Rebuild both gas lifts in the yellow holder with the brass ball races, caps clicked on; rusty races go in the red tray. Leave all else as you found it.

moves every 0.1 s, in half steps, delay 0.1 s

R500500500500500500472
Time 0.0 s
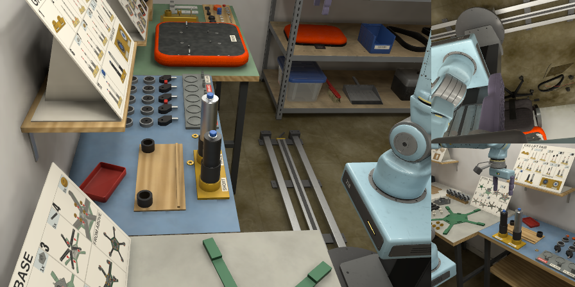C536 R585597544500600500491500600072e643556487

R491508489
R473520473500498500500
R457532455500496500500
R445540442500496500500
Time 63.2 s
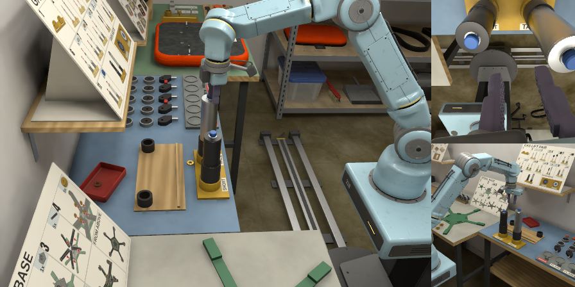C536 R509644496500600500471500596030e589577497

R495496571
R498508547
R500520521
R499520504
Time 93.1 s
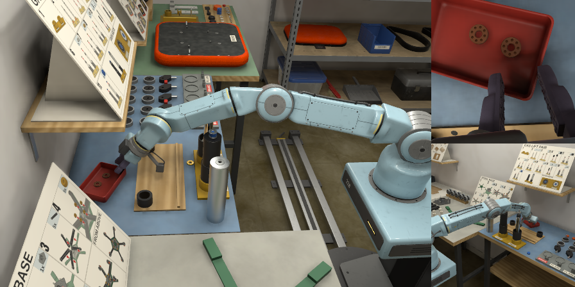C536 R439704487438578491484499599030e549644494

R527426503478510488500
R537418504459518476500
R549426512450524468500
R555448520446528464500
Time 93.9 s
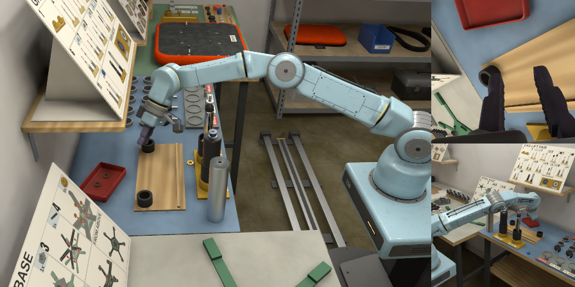C536 R458684495464583458527553581029e556628509

R555530534454528450500
R555534534456526447500
R560538535458524445500
R563542535461520445500
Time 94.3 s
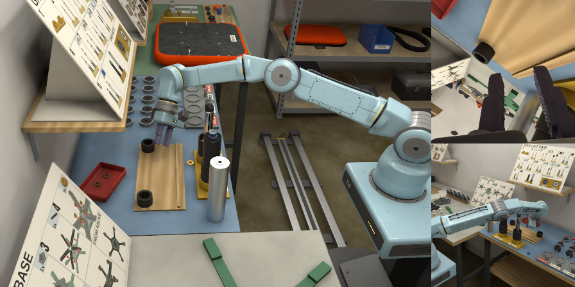C536 R470690502483576437563557552029e557636518

R567544537465514449500
R564544531471510457500
R546540521480504474500
R523534510491500489500
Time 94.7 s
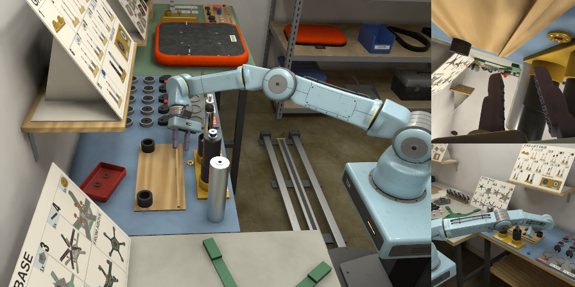C536 R483699510499562421585542532029e559647526

R509522502
hold
hold
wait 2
R502508491
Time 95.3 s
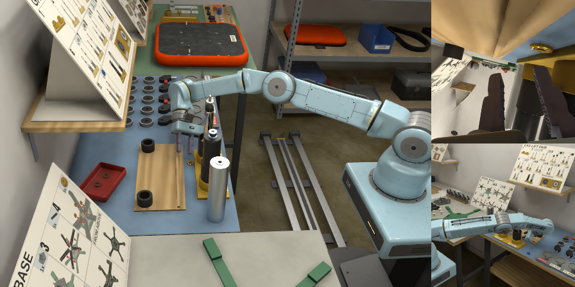C536 R485703510501560420586540531029e559650528

R502516483500498500500e503502503
R502516480
R502516483
R501512490
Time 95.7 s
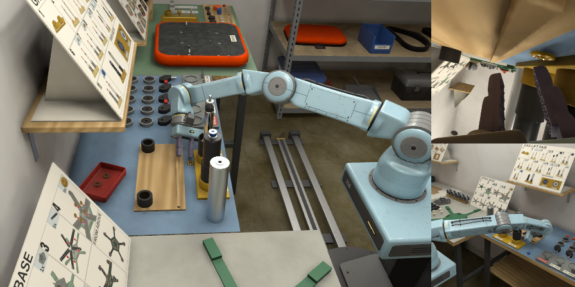C536 R485706507502560420586540532029e560650528

R501512496
hold
R500506500
hold
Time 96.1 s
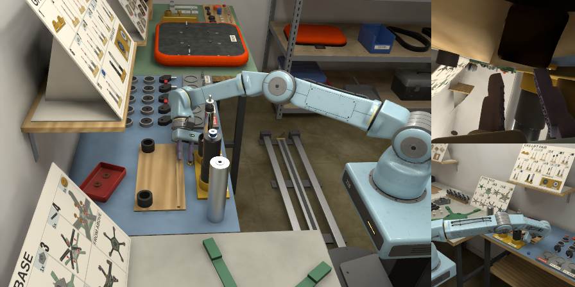C536 R486707506502560420586540532029e559650528

hold
R499504504
R498504511501502501500
R497504521504504504500
